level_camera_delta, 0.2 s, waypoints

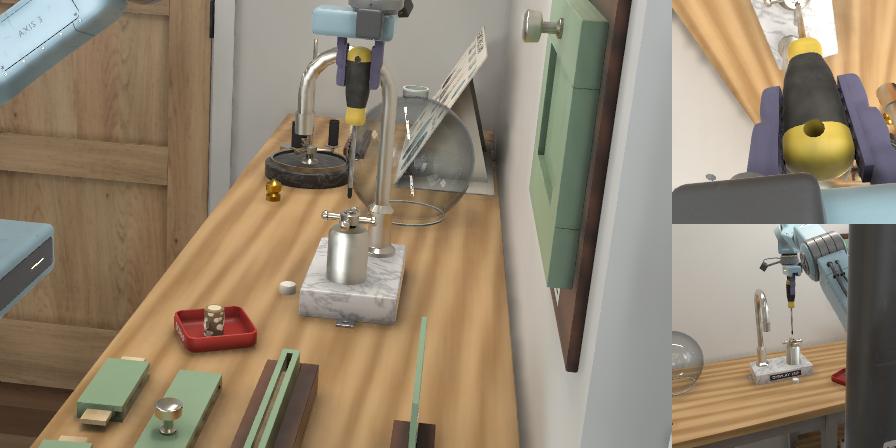R 60 256 1371, 0 100 3, -98 -1 21, 31. Base. Camera 1415, 2 32 95, 100 -6 0

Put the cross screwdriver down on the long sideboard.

R450490520486486497469 B500500500
